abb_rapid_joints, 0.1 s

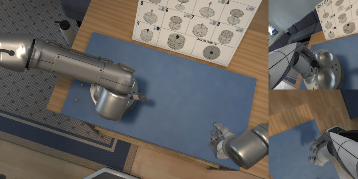R joints 74 84 -81 120 -92 65 22, 519 -280 133, 65 37 -67, -58 -34 -75, 16, tips 16 34 134, 25 67 135, 7 67 135, -11 43 71. L joints 111 44 -105 112 -106 80 -55, 550 103 166, 0 0 -100, -84 -55 0, 23, tips 15 -30 133, 26 -70 135, 5 -69 135, -11 -47 60. Torso joints 658. Base. Camera 314 -44 1039, 27 8 -96, 30 -95 0
T_ROB_R: MoveAbsJ [74.1,83.9,-80.5,119.7,-91.8,64.7,22.3], vmax, fine, tool0;
T_ROB_R: g_MoveTo 16.5;
T_ROB_R: Set_thumb [15.9,34.3,133.8];
T_ROB_R: Set_index [25.2,66.7,135.1];
T_ROB_R: Set_middle [7.1,67.2,135.2];
T_ROB_R: Set_ring [-10.6,43.4,71.1];
T_ROB_L: MoveAbsJ [111.1,44.2,-105.4,112.3,-105.7,79.9,-54.9], vmax, fine, tool0;
T_ROB_L: g_MoveTo 23.4;
T_ROB_L: Set_thumb [15.2,-30.0,133.5];
T_ROB_L: Set_index [25.7,-70.1,135.1];
T_ROB_L: Set_middle [5.5,-69.1,134.7];
T_ROB_L: Set_ring [-10.7,-47.1,60.0];
Set_torso [658.3];
Set_base [0.0,0.0,0.0];

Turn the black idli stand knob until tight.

T_ROB_R: MoveAbsJ [74.2,83.9,-80.5,119.5,-91.6,64.7,22.2], vmax, fine, tool0;
T_ROB_R: g_MoveTo 16.6;
T_ROB_R: Set_thumb [15.5,34.2,133.8];
T_ROB_R: Set_index [25.0,66.8,134.4];
T_ROB_R: Set_middle [7.2,67.2,135.3];
T_ROB_R: Set_ring [-10.6,43.5,71.6];
T_ROB_L: MoveAbsJ [110.4,51.5,-106.0,118.3,-115.1,65.2,-75.5], vmax, fine, tool0;
T_ROB_L: g_MoveTo 8.8;
T_ROB_L: Set_thumb [19.3,-69.2,116.4];
T_ROB_L: Set_index [22.7,-49.8,128.0];
T_ROB_L: Set_middle [5.7,-51.6,126.5];
T_ROB_L: Set_ring [-10.6,-46.5,60.1];
Set_torso [657.2];
